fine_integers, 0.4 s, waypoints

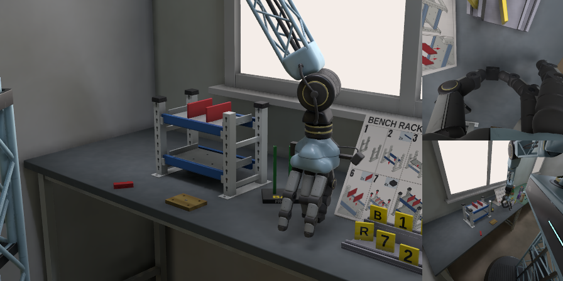R 203 -746 45, 2 -1 -100, -91 41 -2, 24, tips 0 -25 175, 30 98 175, 0 22 177, -30 101 174. Camera -1200 -755 604, 95 17 -27, 17 -99 -1
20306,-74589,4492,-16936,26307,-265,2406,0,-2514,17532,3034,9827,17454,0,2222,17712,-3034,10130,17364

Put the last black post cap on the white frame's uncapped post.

20318,-74607,4754,-16936,26306,-258,906,0,-1868,17351,3034,9448,17615,0,1274,17416,-3034,9665,17551
